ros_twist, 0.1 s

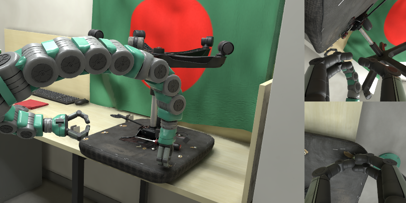R 652 -581 73, 0 0 -100, -100 -6 0, 0, tips 0 -9 128, 12 7 129, -12 0 127. L 681 -235 152, 58 -82 1, 58 42 70, 11, tips 0 15 130, 12 -13 131, -12 -14 131. Camera -406 -931 591, 90 36 -25, 39 -92 7

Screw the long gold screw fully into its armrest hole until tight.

right_twist: {linear: {x: -0.006, y: -0.012, z: 0.000}, angular: {x: -0.06, y: -0.03, z: 0.97}}
right_gripper: {position: 0.000}
right_thumb: {thumb_x: 0.000, thumb_y: -0.020, thumb_z: 0.000}
right_index: {index_x: 0.000, index_y: 0.020, index_z: 0.000}
right_middle: {middle_x: 0.000, middle_y: 0.020, middle_z: 0.000}
left_twist: {linear: {x: -0.004, y: -0.008, z: 0.000}, angular: {x: 0.00, y: 0.00, z: 0.00}}
left_gripper: {position: 0.011}
left_thumb: {thumb_x: 0.000, thumb_y: 0.000, thumb_z: 0.000}
left_index: {index_x: 0.000, index_y: 0.000, index_z: 0.000}
left_middle: {middle_x: 0.000, middle_y: 0.000, middle_z: 0.000}
